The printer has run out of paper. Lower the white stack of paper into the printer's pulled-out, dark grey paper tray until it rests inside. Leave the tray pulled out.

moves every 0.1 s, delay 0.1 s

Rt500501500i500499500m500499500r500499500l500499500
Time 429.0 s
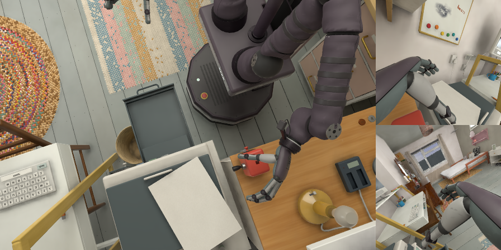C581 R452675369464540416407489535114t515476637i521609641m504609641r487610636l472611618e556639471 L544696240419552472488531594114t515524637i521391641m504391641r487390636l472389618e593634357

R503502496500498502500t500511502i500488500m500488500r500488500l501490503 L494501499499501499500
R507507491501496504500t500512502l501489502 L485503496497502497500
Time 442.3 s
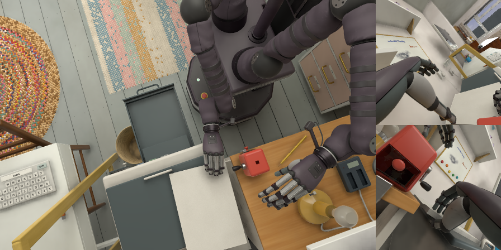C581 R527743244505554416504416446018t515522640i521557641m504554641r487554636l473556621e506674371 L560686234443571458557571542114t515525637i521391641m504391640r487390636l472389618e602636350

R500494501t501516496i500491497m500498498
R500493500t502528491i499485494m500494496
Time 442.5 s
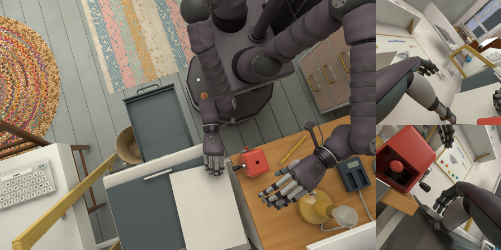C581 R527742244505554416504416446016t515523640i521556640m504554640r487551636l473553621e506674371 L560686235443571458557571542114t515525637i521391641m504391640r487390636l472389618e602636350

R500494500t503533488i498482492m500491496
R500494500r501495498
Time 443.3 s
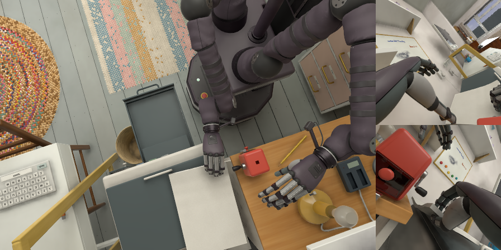C581 R527737243506555417503416445008t516530638i521553640m504552640r488548635l473551621e506671373 L560686235443571458557571542114t515525637i521391641m504391640r487390636l472389618e602636350

R495448486507501495500
R493436485508501494500
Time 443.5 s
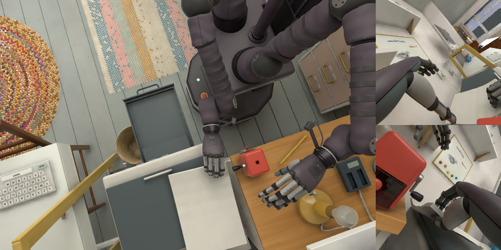C581 R526732241507557418501418443007t516531638i520554641m504552640r488547635l473551621e508667375 L560686235443571458557571542114t515525637i521391641m504391640r487390636l472389618e602636350

R491429486509500494500
R486425491508499494500
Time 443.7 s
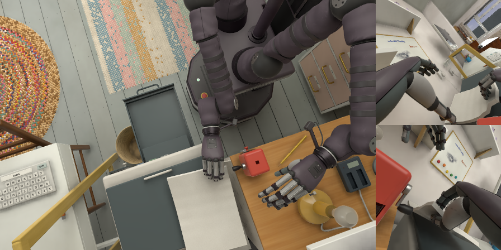C581 R525722239508561421498421439006t516531638i520554641m504552640r487548635l473551621e510663378 L560686234443571458557571542114t515525637i521391641m504391640r487390636l472389618e602636350

R481424497506498494500t501527490i499479490r501497499
R476425503505497494500
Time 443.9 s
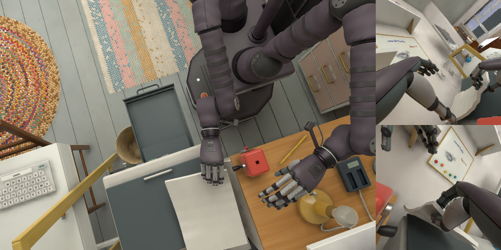C581 R523711237511564424496424435006t516532638i520554641m504552640r487548635l473551621e512659381 L560686234443571458557571542114t515525637i521391641m504391640r487390636l472389618e602636350

R472426507504496495500
R469427509503495495500
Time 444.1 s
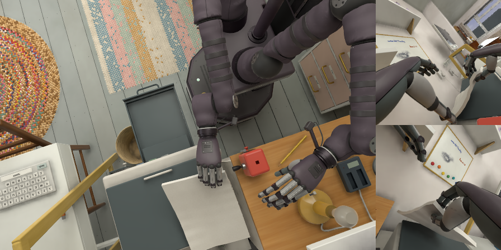C581 R520699237514566426494426433006t516532638i521554641m504552640r488548636l473551621e511657384 L560686234443571458557571542114t515525637i521391641m504391640r487390636l472389618e602636350

R469427511502495496500
R468427511502495496500
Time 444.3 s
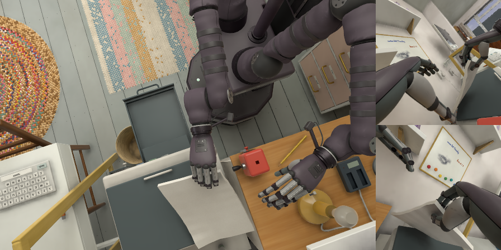C581 R516691238517567428494427432006t516532638i522554641m504552640r488548636l473551621e509656386 L560686235443571458557571542114t515525637i521391641m504391640r487390636l472389618e602636350

R468428512502495496500
R466433515502496496500t501525491i497478488m501489493
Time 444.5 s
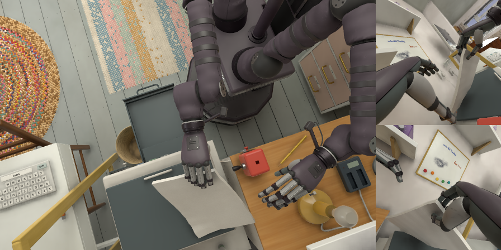C581 R510677240522567429495429430005t516533638i522554641m504552640r488548636l473551621e505656388 L560685235443571458557571542114t515525637i521391641m504391640r487390636l472389618e602636350

R464440519501496496500
R459450528500496497500
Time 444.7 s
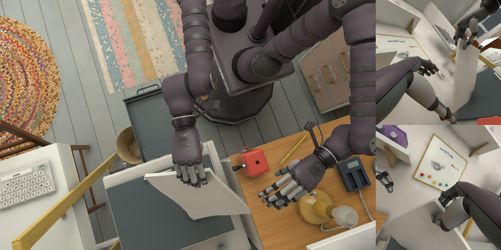C581 R505666242525568431495430429005t516533637i518555641m504552640r488547635l473551621e503657389 L560686234443571458557571542114t515525637i521391641m504391640r487390636l472389618e602636350

R455461536499496498500
R450472545t500523491i502476487r500500501
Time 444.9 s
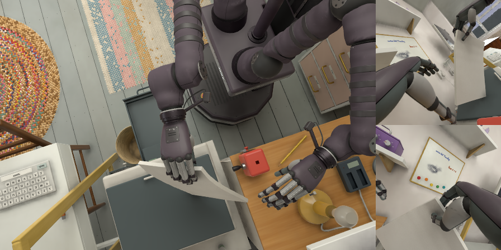C581 R499659246528568432495431428005t516533637i517555641m505551640r488545634l473551621e500658391 L560686234443571458557571542114t515525637i521391641m504391640r487390636l472389618e602636350

R448479549498497499500t500523492m500490494r500499500
R449484550498497499500
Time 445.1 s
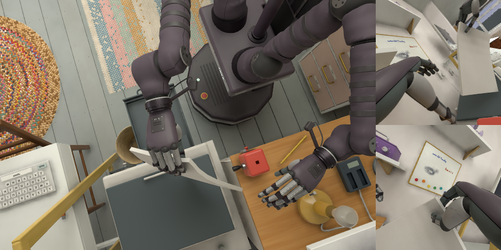C581 R491654253529568432496430428005t517533637i517555641m505551640r488546635l473551621e495657397 L560686234443571458557571542114t515525637i521391641m504391640r487390636l472389618e602636350

R452487549
R459489542499497500500
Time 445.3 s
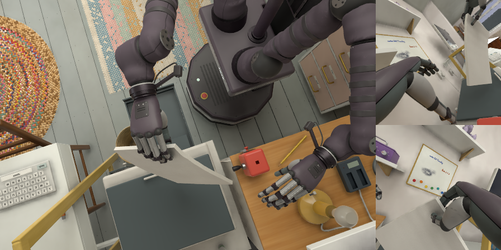C581 R482652261530567432497430429005t516533638i517554641m504551640r488546635l473551621e490658402 L560686235443571458557571542114t515525637i521391641m504391640r487390636l472389618e602636350

R468491534t499523491
R481494522
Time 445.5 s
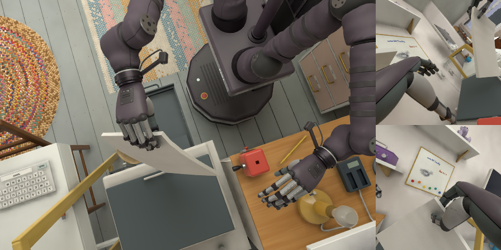C581 R476651268531567432498430429005t516533638i517555641m504551640r488545635l473551621e487658406 L560685235443571458557571542114t515525637i521391641m504391640r487390636l472389618e602636350

R490495512
hold
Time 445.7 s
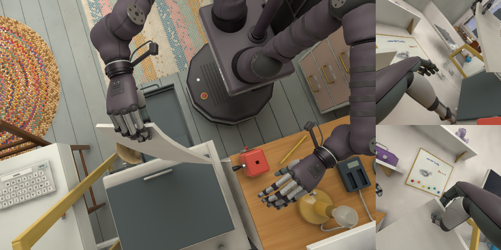C581 R472650271531567433498430429005t516533637i517555641m504551640r488545635l473551621e486659407 L560686234443571458557571542114t515525637i521391641m504391640r487390636l472389618e602636350

Rt498523492
hold
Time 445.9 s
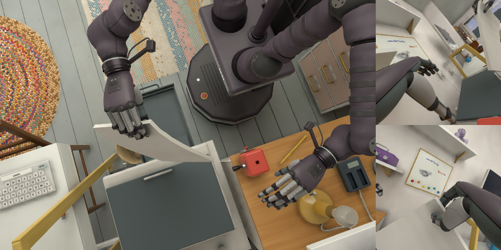C581 R472650272532567433498430429005t516533637i517554641m504551640r488545635l473551621e486659407 L560686234443571458557571542114t515525637i521391641m504391640r487390636l472389618e602636350

R501498502
hold
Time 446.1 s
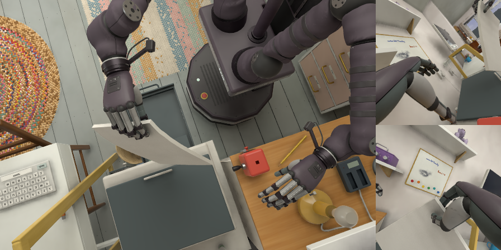C581 R472650272532567433498430429005t516533637i517554641m504551640r488545635l473551621e486659407 L560686234443571458557571542114t515525637i521391641m504391640r487390636l472389618e602636350

hold
Rt497523492i502475486
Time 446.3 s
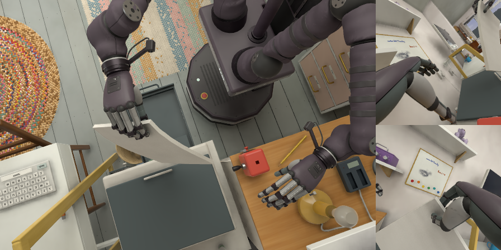C581 R472650272532567433498430429005t516533637i517554641m504551640r488545635l473551621e486659407 L560686234443571458557571542114t515525637i521391641m504391640r487390636l472389618e602636350

hold
hold
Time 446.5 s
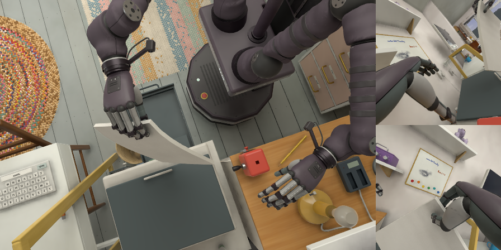C581 R472650272532567433498430429005t515533638i516554641m504551640r488545635l473551621e486659407 L560686234443571458557571542114t515525637i521391641m504391640r487390636l472389618e602636350

hold
hold
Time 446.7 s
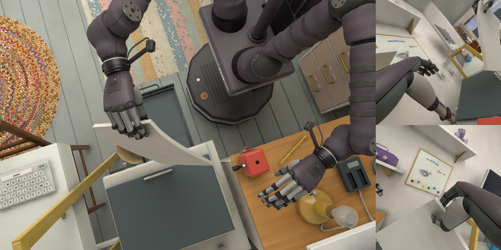C581 R472650272532567433498430429005t515533638i516554641m504551640r488545635l473551621e486659407 L560686234443571458557571542114t515525637i521391641m504391640r487390636l472389618e602636350

hold
hold
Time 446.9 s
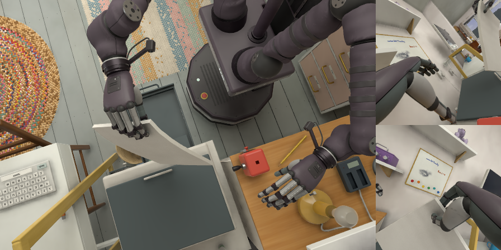C581 R472650272532567433498430429005t515533638i516554641m504551640r488545635l473551621e486659407 L560686234443571458557571542114t515525637i521391641m504391640r487390636l472389618e602636350

R501497502498500500500
Rt497522493m501491495
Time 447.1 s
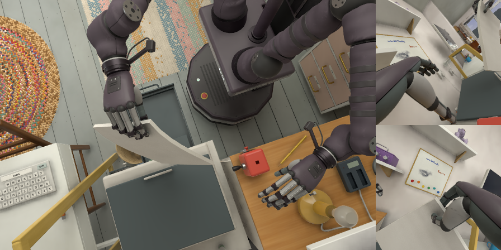C581 R472650272532567433498430429005t515533638i516554641m504551640r488545635l473551621e486659407 L560686234443571458557571542114t515525637i521391641m504391640r487390636l472389618e602636350

hold
R500498502
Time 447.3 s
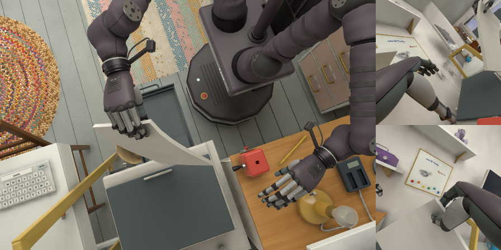C581 R472650272532567432498429429005t515532638i516554641m504551640r488545635l473551621e486659408 L560686234443571458557571542114t515525637i521391641m504391640r487390636l472389618e602636350

hold
hold
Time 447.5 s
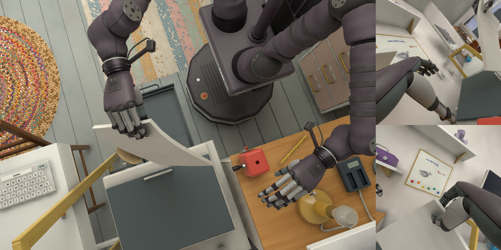C581 R472650272532567432498429430005t515532638i516553641m504551640r488545635l473551621e486659408 L560686234443571458557571542114t515525637i521391641m504391640r487390636l472389618e602636350

hold
hold
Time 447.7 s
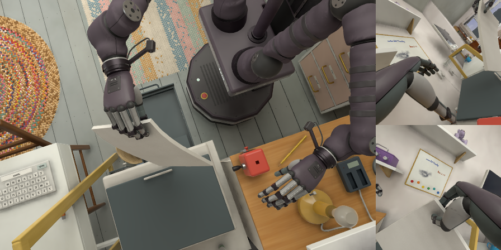C581 R472650272532566432498429430005t514532638i516553640m504551640r488545635l473551621e486659408 L560686234443571458557571542114t515525637i521391641m504391640r487390636l472389618e602636350

hold
hold
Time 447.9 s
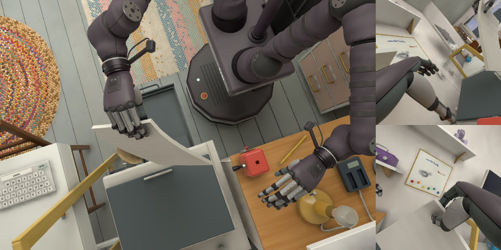C581 R472650272532567432498429430005t514532638i516553640m504551640r488545635l473551621e486659408 L560686234443571458557571542114t515525637i521391641m504391640r487390636l472389618e602636350

hold
Ri502477488m500491495r500499499
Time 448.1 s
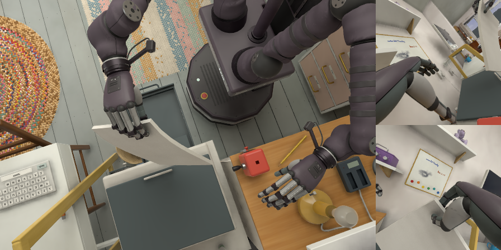C581 R472650272532567432498429430005t514532638i516553640m504551640r488545635l473551621e486659408 L560686234443571458557571542114t515525637i521391641m504391640r487390636l472389618e602636350

hold
Rt497524492i499481490r500498498
